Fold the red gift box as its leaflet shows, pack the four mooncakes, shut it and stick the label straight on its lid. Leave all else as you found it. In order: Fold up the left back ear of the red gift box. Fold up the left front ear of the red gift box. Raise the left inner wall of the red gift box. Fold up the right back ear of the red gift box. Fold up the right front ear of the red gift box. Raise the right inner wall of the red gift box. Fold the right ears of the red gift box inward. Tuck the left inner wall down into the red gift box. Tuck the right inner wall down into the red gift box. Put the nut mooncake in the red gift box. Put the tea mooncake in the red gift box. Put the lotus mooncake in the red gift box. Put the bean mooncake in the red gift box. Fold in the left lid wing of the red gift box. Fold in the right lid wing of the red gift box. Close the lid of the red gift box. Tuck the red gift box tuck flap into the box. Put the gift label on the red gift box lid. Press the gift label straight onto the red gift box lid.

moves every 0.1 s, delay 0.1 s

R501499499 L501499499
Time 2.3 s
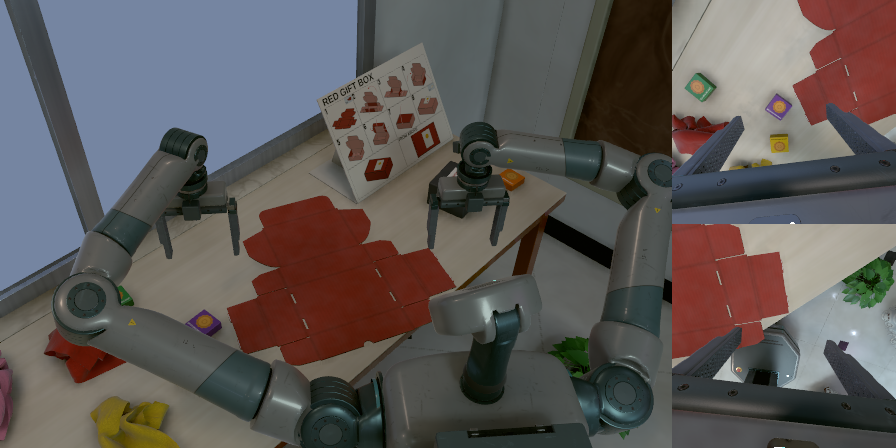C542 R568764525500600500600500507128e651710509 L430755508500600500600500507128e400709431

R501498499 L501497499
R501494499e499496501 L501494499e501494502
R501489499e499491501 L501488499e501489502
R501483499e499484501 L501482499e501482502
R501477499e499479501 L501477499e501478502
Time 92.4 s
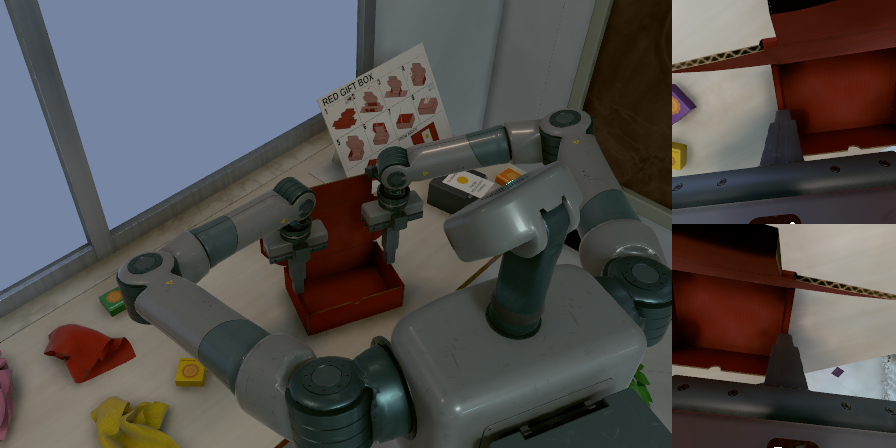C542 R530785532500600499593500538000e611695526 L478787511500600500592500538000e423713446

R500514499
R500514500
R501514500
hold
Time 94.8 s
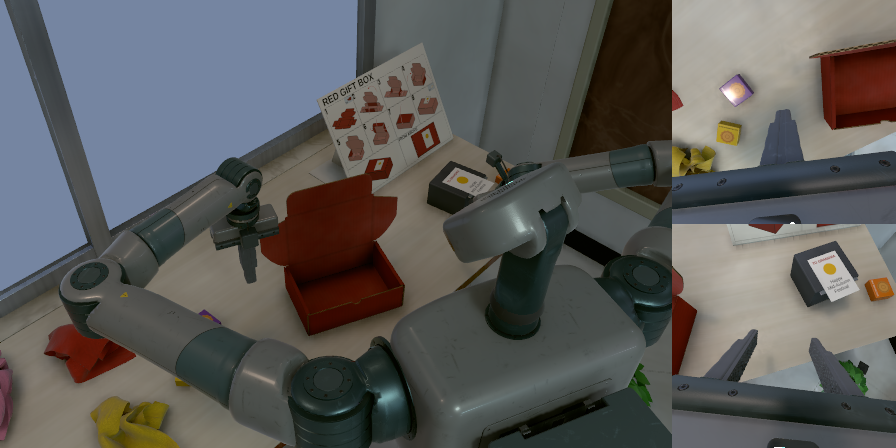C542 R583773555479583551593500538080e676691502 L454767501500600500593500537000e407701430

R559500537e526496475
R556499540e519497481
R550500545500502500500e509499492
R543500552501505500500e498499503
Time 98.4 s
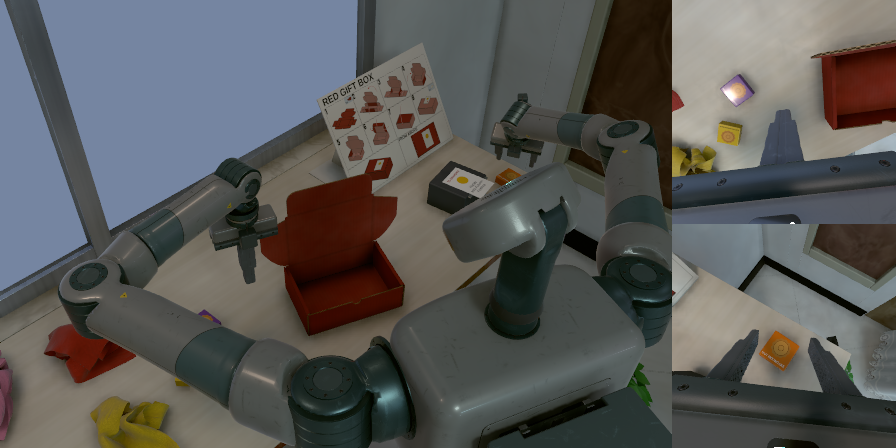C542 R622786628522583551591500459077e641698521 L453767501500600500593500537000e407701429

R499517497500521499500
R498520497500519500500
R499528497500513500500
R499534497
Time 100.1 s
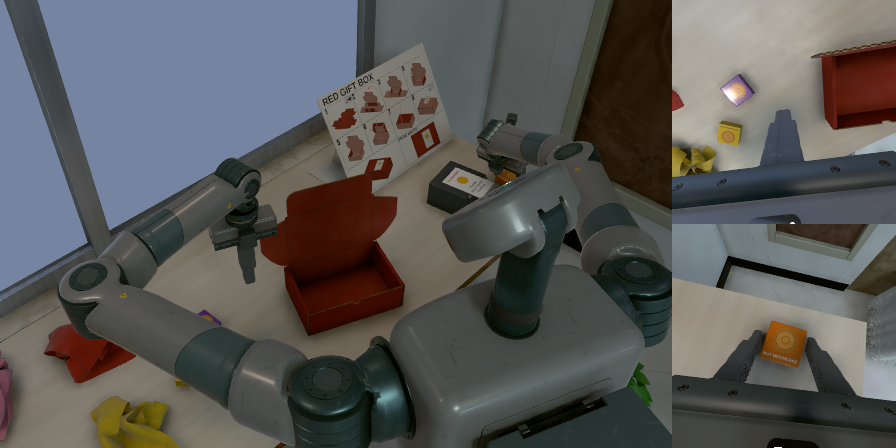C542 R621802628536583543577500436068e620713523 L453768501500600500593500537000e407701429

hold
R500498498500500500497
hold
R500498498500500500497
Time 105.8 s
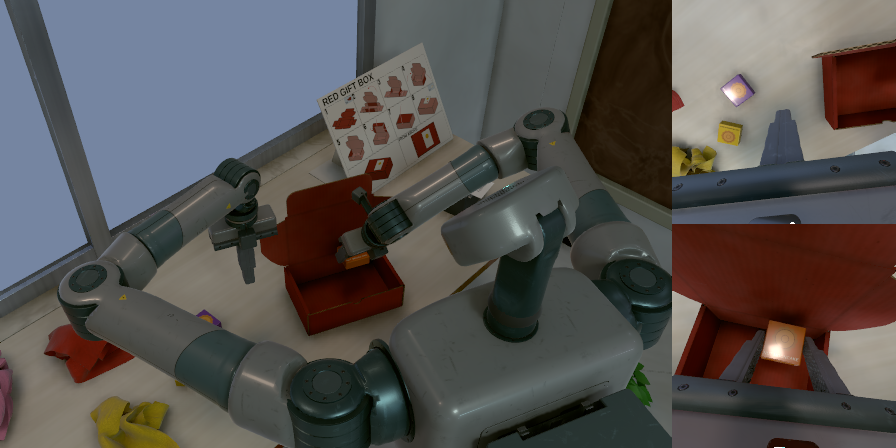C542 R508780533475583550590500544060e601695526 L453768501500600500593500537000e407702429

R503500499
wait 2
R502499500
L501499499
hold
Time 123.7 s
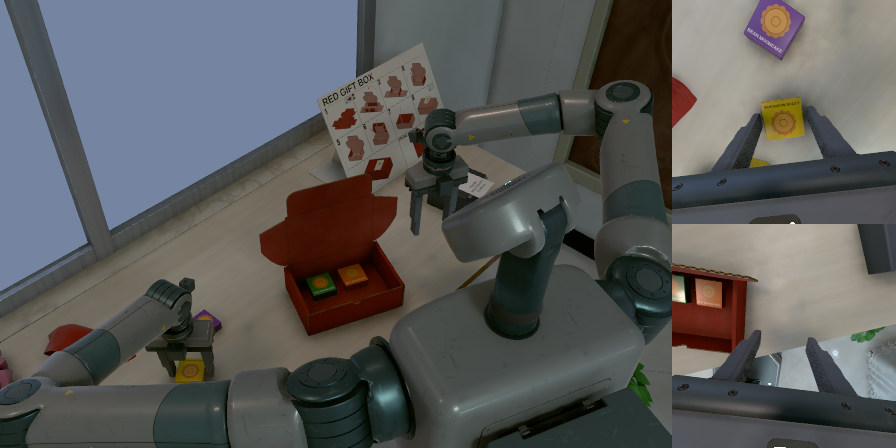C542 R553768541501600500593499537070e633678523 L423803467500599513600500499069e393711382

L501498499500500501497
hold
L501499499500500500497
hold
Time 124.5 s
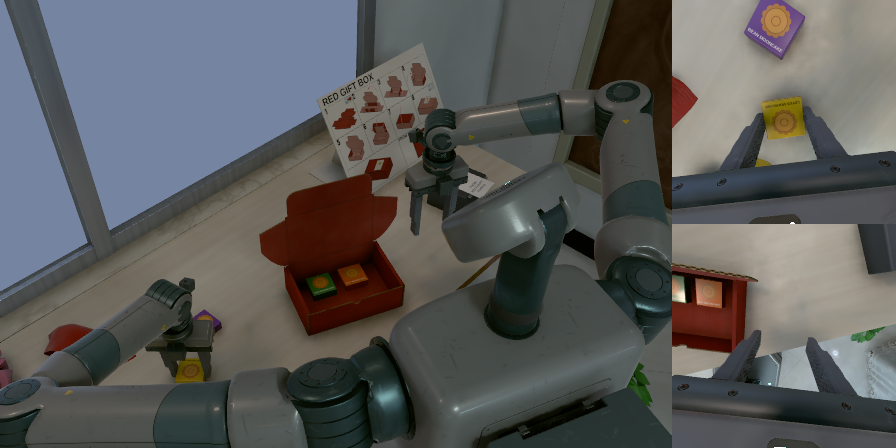C542 R553768541501600500593499537070e633678523 L423803467500599513600500499057e393711382

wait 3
L501477499
L502455500
L507438504
L515438508500499500500
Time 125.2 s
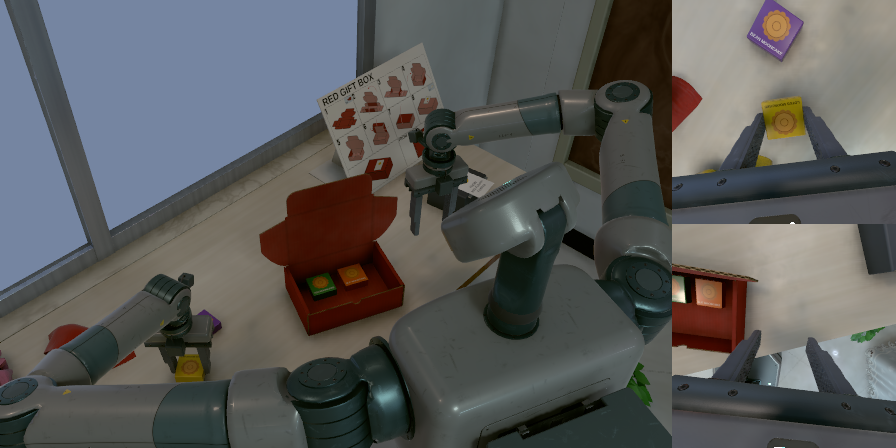C542 R553768541501600500593499537070e633678523 L423797467500599514600500499057e393709381

L529451517500495500500
L542467526500490500500e506495546
L551483533500488500500
L555492536500487501500
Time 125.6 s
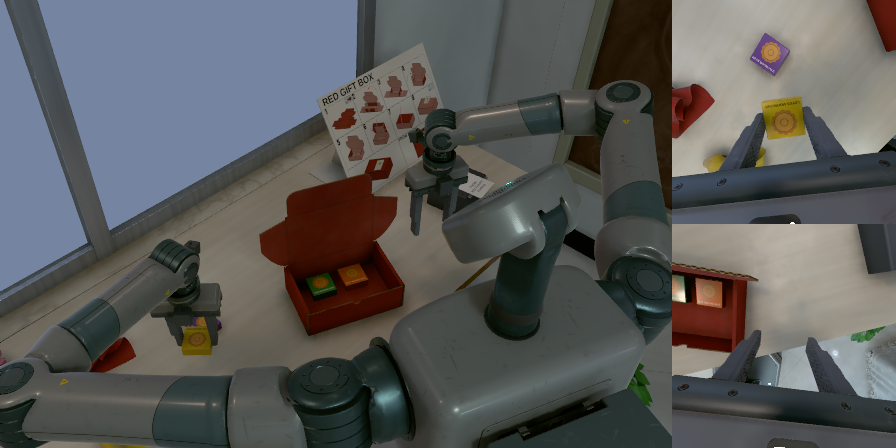C542 R553767541501600500593499537070e633678523 L431780472500599514600500504057e393704387

L557497537500488500500
L558499536500488500500
L558499536500488500500
L558500536501488500500
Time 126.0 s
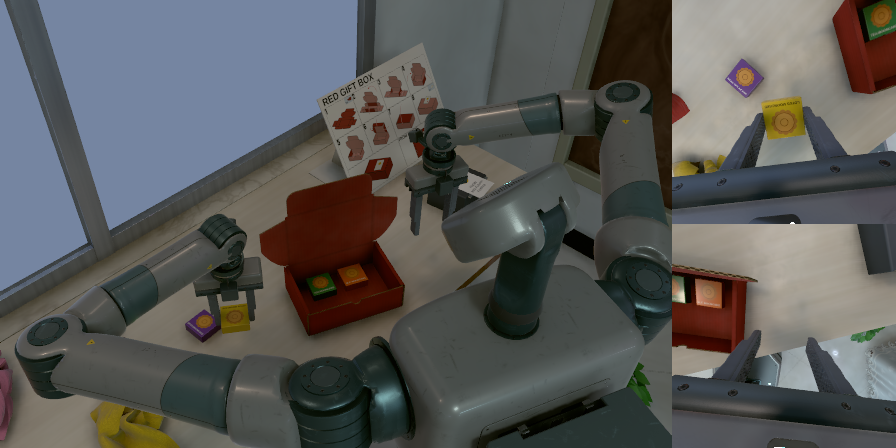C542 R553768541501600500593499537070e633678523 L449778485497599513598500519057e398707409

L558500536501488500500
L558500535501489500500
L559501533500491500500
L560501531500494500500
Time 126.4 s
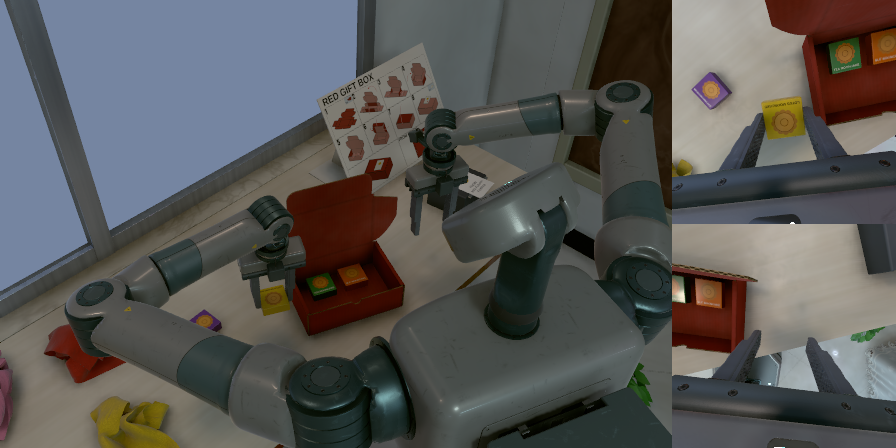C542 R553768541501600500593499537070e633678523 L468779498495599513595500532057e410711431

L562503528
L563503526
L563504524
L563503523
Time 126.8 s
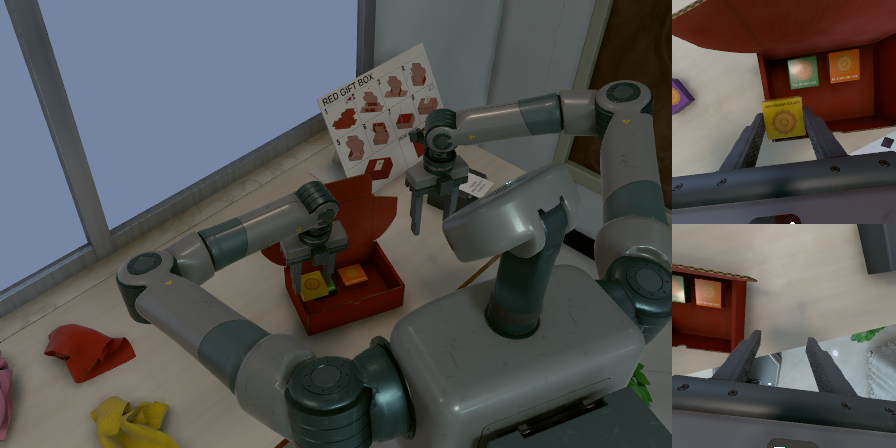C542 R553768541500600500593500537070e633678523 L488780508494599512593501537057e425713448

L563503523
L560503522
L543502516
L523501508501500499500
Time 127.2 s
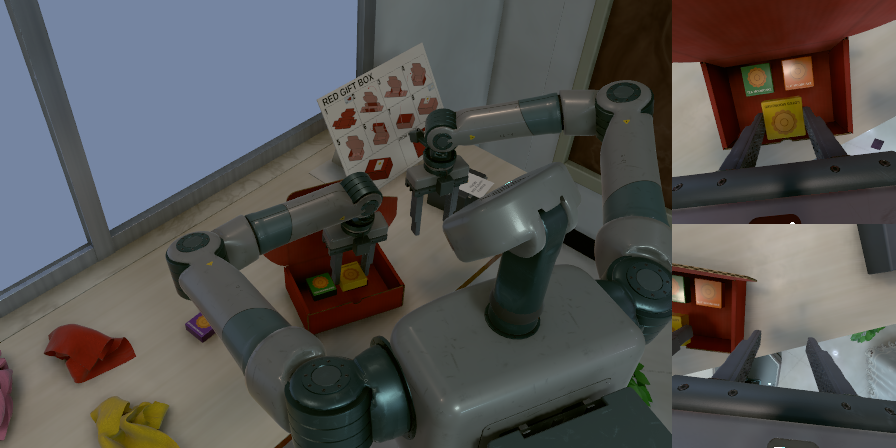C542 R554768542500600500593500537070e633678523 L509781517494599512593501537057e442715462

L506499501
hold
hold
hold
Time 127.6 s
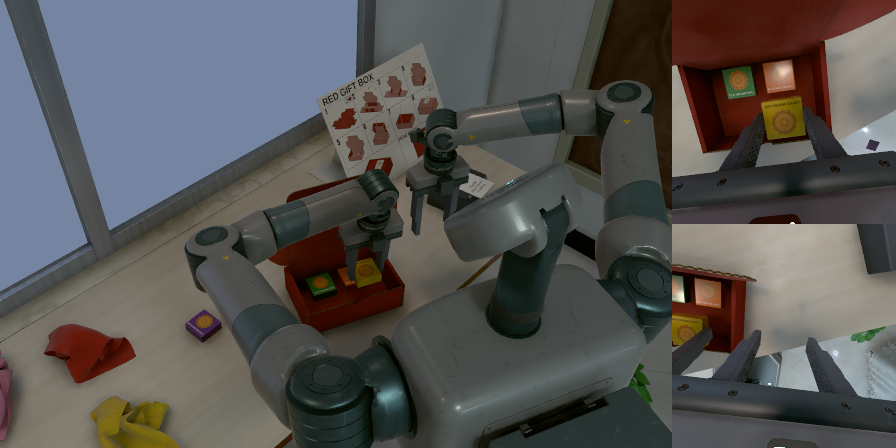C542 R553768541500600500593500537070e633678523 L515782519495599512593500537057e447715464

hold
L500517499
L500533499
L499545498
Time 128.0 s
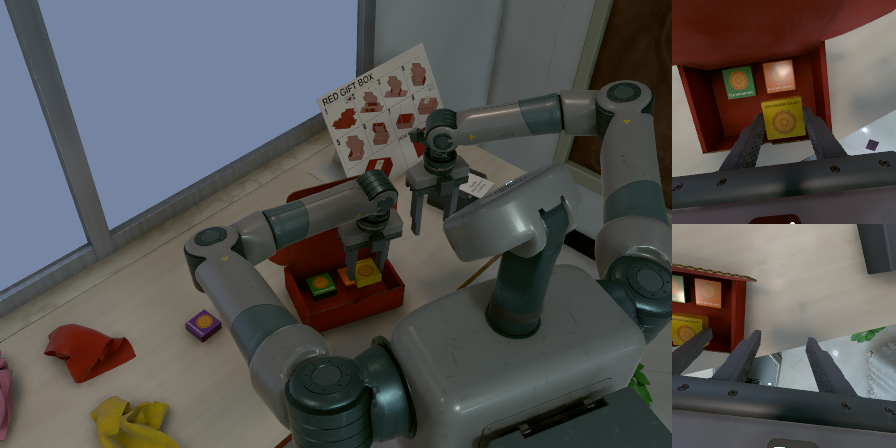C542 R554768542500600500593500537070e633678523 L515782519495599513593500537057e447716464

L499544499
L500538498
L500529499
L500518499
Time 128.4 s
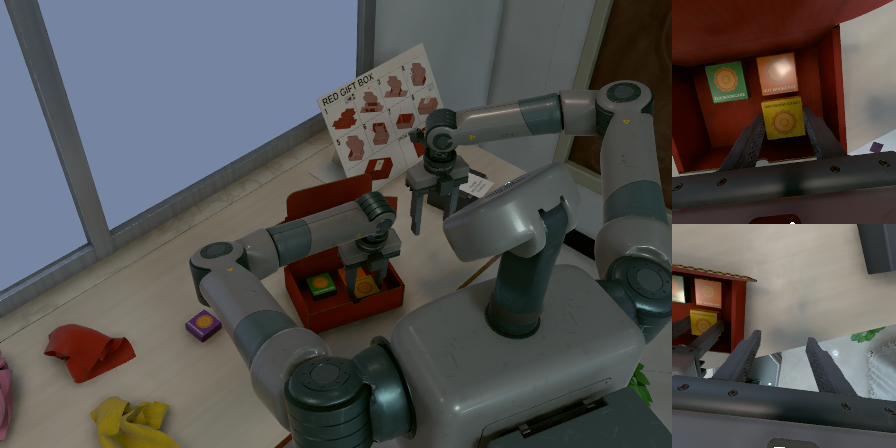C542 R553768542500600500593500537070e633678523 L515798519495599512593500537057e449724463

L499508499500500500511
hold
hold
hold
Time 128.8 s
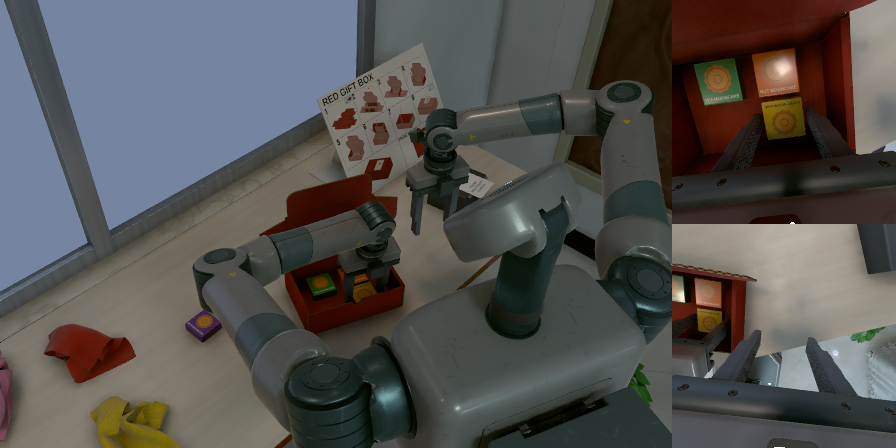C542 R554768541500600500593500537070e633678523 L515802519495599512593500537068e449726462

L500495498
L500476498
L498455498
L492441496
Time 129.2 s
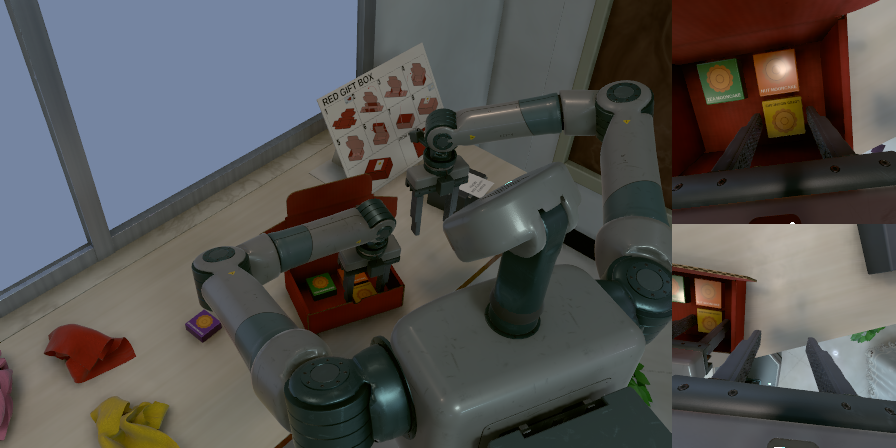C542 R554768542500600500593500537070e633678523 L515799519495599512593500537068e449725462

L482440492
L466455485
L450472479
L440486475
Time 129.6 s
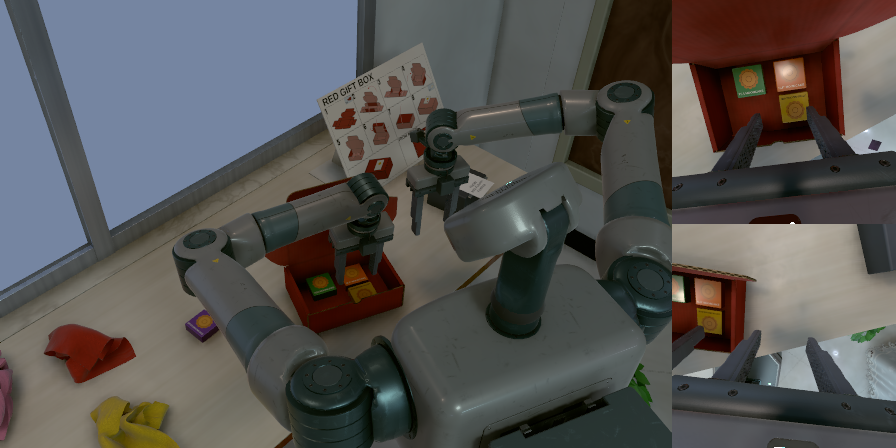C542 R554768542500600500593500537070e633678523 L508781516495599513593500537068e442715462

L436491474e450497461
L436493474e452498458
L436494473e453496455
L435494474
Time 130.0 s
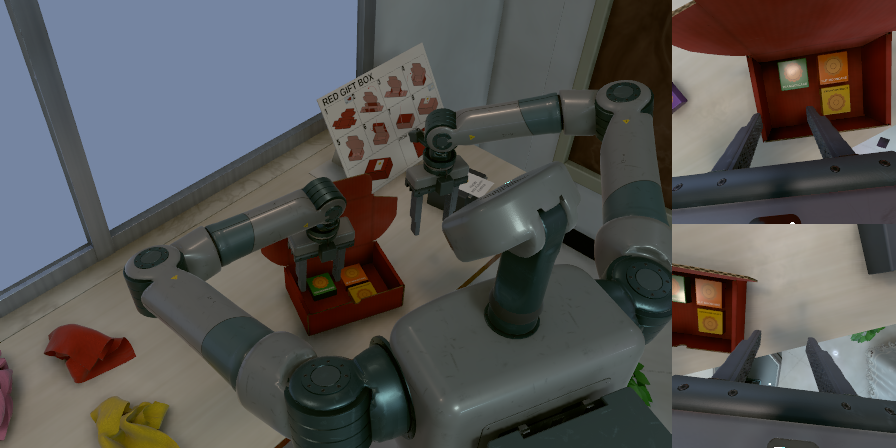C542 R553768541500600500593500537070e633678523 L487778508495599513593500537068e425712449

L435494475500500501512
L435495476
L435496477
L435496478
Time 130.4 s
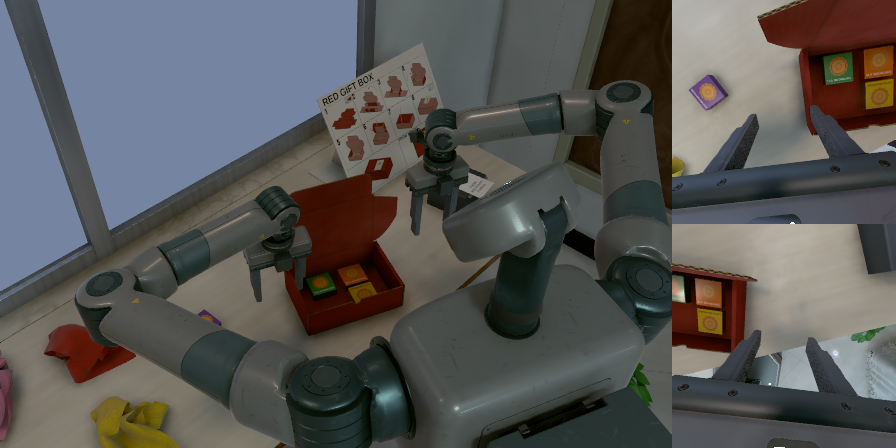C542 R553768541500600500593500537070e633678523 L466776500495599513593500537080e411710433

L435496479500499500500
L436497483500497500500
L441498488500494500500
L451499495500488500500
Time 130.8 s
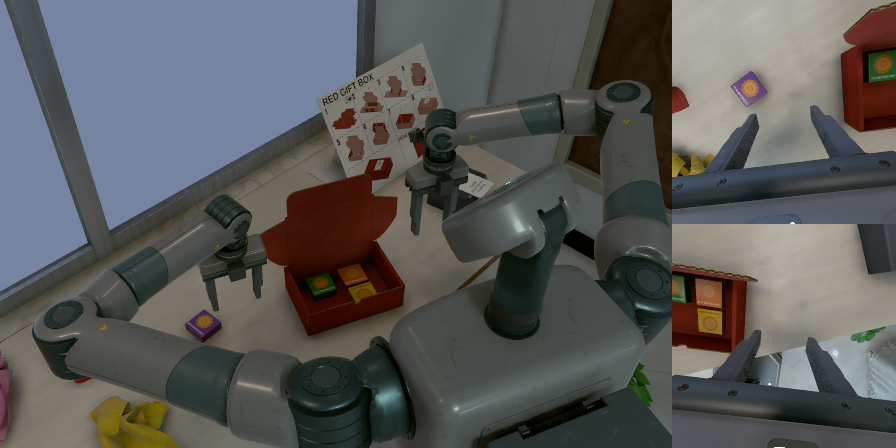C542 R553768541500600500593500537070e633678523 L444776493495599513592500539080e401707415

L462499501500482501500
L472500507500478501500
L477501511500476501500
L480502513500476500500
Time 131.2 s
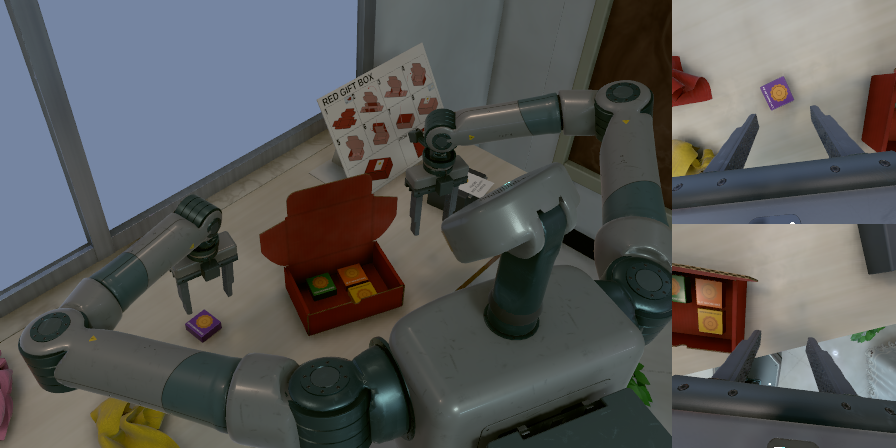C542 R553768541500600500593500537070e633678523 L431776494492599511583500556080e398706409

L482502513500477500500
L488501509500484500500
hold
hold
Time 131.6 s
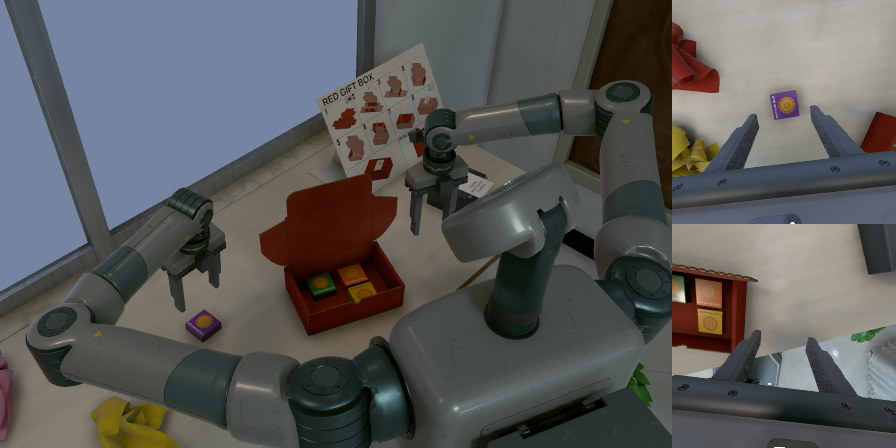C542 R553768541501600500593500537070e633678523 L425777498490599509567500574080e399707412

hold
hold
L500518499500500501497
L500538500
L501552500
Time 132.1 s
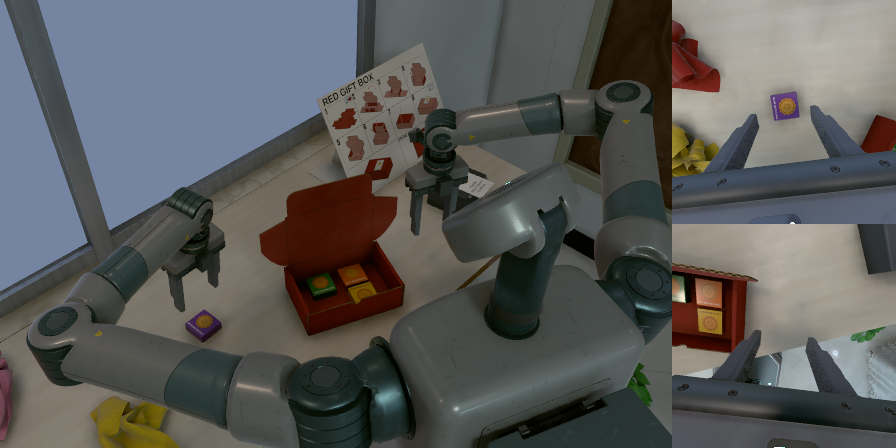C542 R553768541500600500593500537070e633678523 L425778498490599509566500575079e400707412

L500553500
L501549499
L501543499
L501528499
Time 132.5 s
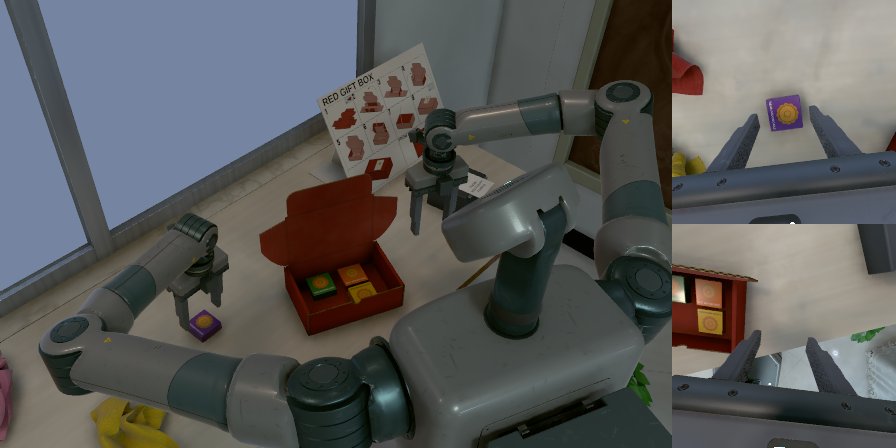C542 R553768541500600500593500537070e633678523 L424795498489599508566501575077e402716413

hold
hold
hold
L500499499501500500497
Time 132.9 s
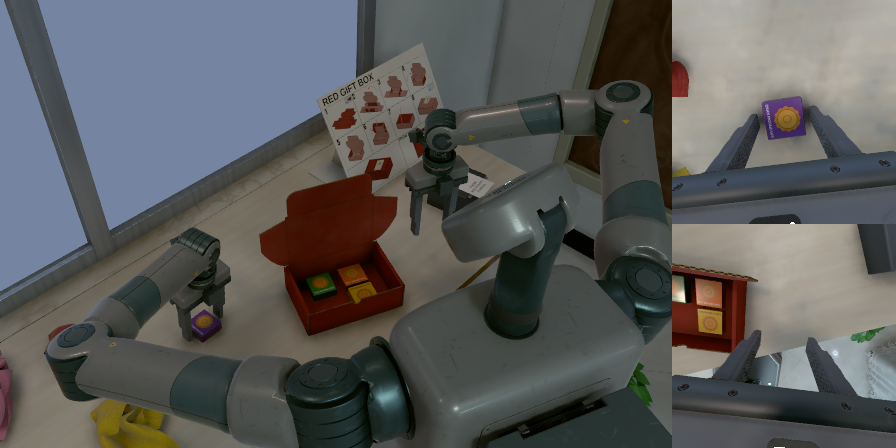C542 R553768541500600500593500537070e633678523 L425803498489599509566501575077e403719413

hold
L500499499500500500497
L501499499
L501499499500500500497
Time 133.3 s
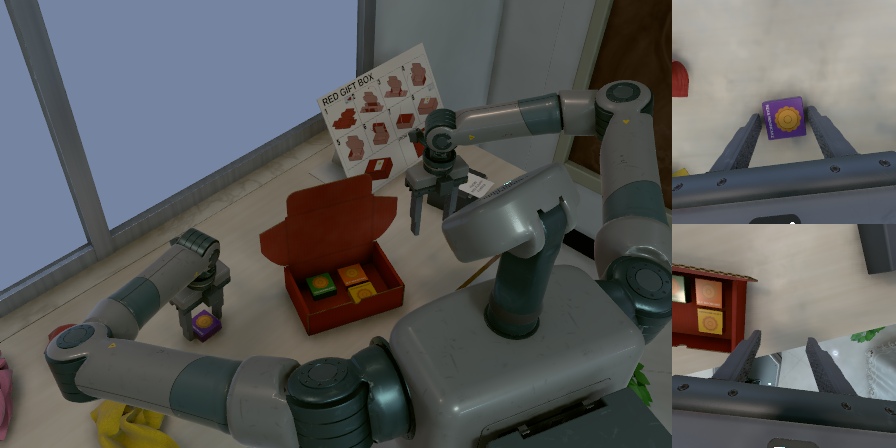C542 R553768541500600500593500537070e633678523 L424803498489599509566500575071e403719413

hold
L501499499500500500497
hold
L501499499500500500497
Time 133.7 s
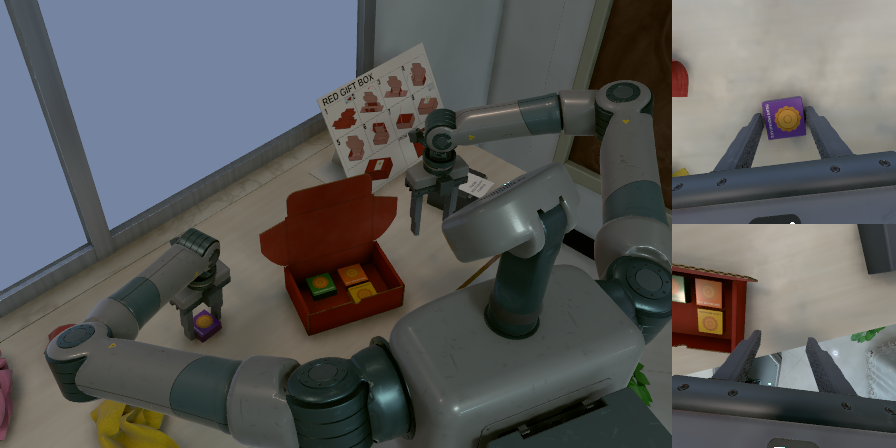C542 R553768541500600500593500537070e633678523 L424803498489599509566500575065e403719413

hold
L500499500500500501497
hold
L501498499500500500497
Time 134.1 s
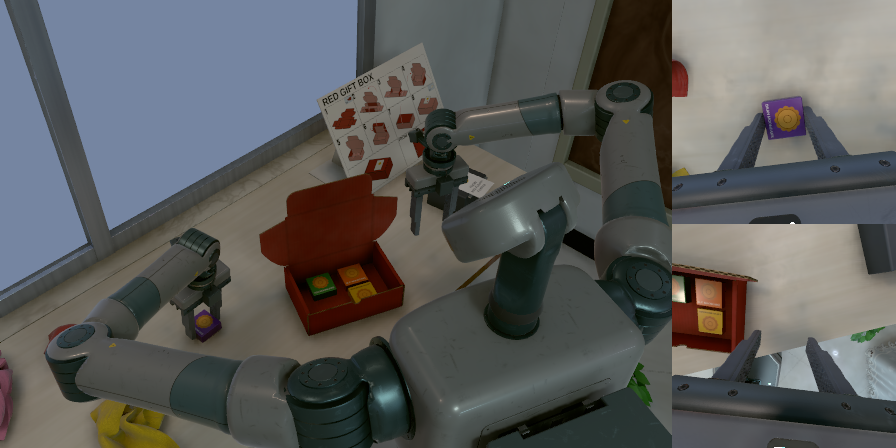C542 R553768541500600500593500537070e633678523 L425803498489599509566500575059e403719413

L501498499
L501498499501500500497
hold
hold
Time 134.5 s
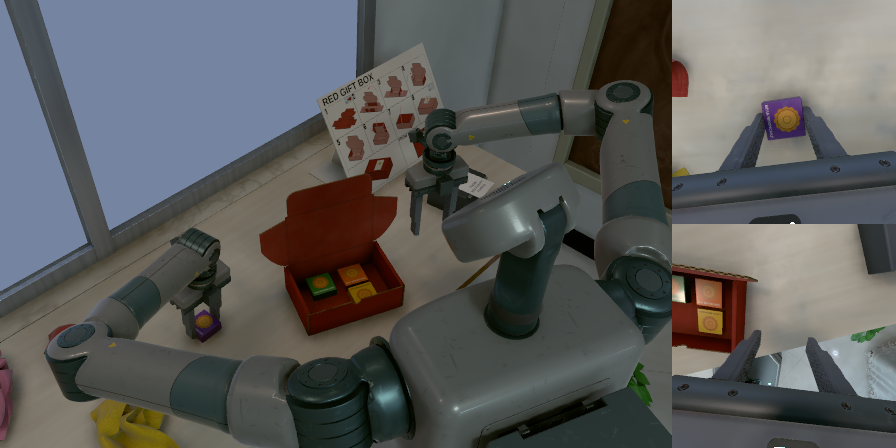C542 R553768541500600500593500537070e633678523 L425803498489599509566500575057e403719413

hold
L501477499e498487504
L502454499
L508437500500500500500
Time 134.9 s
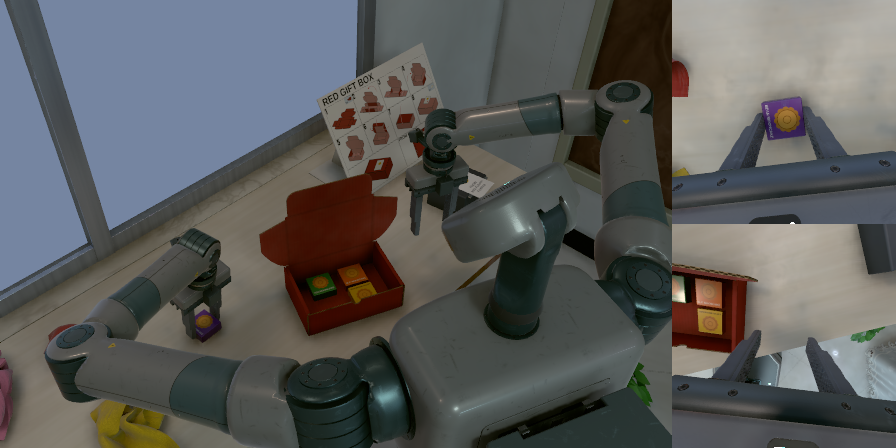C542 R553768541500600500593500537070e633678523 L425802498489599509566500575057e402718413

L519437500499501500500
L536451502499508500500
L551467504500514500500
L562484505500518500500
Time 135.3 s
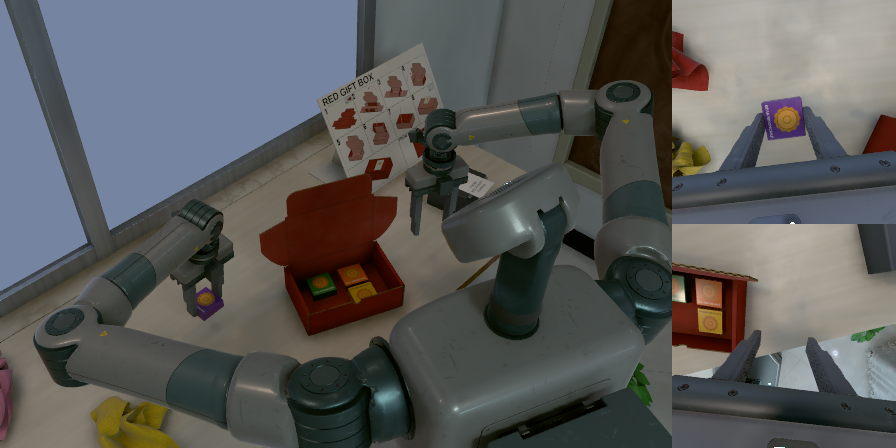C542 R553768541501600500593499537070e633678523 L430782498489599510568500574057e401709415

L568493505500519500500
L570499505499519500500
L571500505499519500500
L570501506500519500500
